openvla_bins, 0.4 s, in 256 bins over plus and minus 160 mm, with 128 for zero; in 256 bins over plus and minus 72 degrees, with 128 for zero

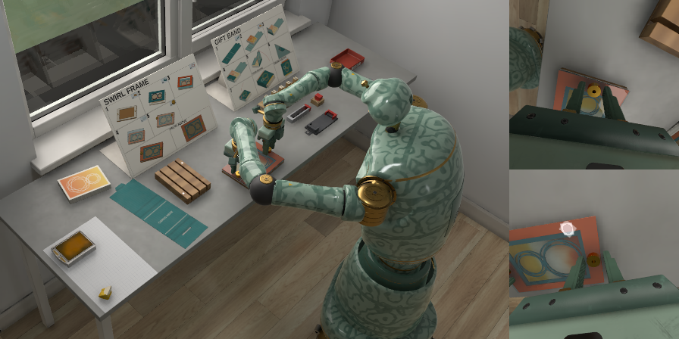R 52 -78 2203, -8 69 71, 56 -56 61, 33. L -56 12 2099, -9 69 71, -83 -45 33, 33. Base. Camera 1542, 9 -70 -71

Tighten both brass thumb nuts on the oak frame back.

128 128 128 134 81 81 77 128 128 128 134 81 80 76 128 128 128
